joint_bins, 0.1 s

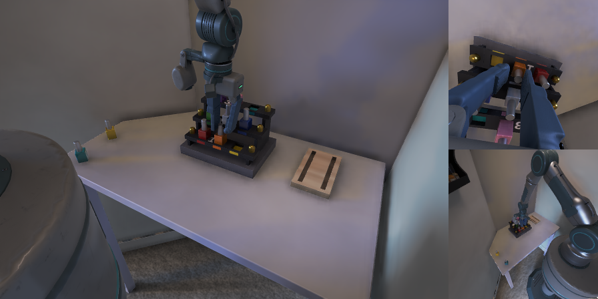R joints 10 50 106 6 24 -11, 552 -76 110, 0 5 -100, 8 100 5, 27. Torso joints 293. Camera 7 -354 475, 73 35 -59, 42 -91 -1

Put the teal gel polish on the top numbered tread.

125 124 132 126 128 136 76 128
